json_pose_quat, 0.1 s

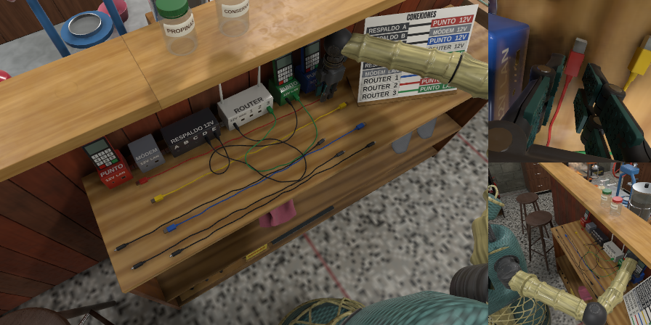R 776 -495 34, 0 0 -100, -99 14 0, 23. Base. Camera 293 189 958, 40 -26 -88, -59 -81 -3
{"arm": {"position": [0.776, -0.495, 0.034], "rotation": [0.001, 0.656, -0.754, -0.001], "gripper": 0.023}, "base": [0.000, 0.000, 0.000]}

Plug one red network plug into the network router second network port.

{"arm": {"position": [0.777, -0.494, 0.022], "rotation": [0.000, 0.655, -0.756, -0.001]}}
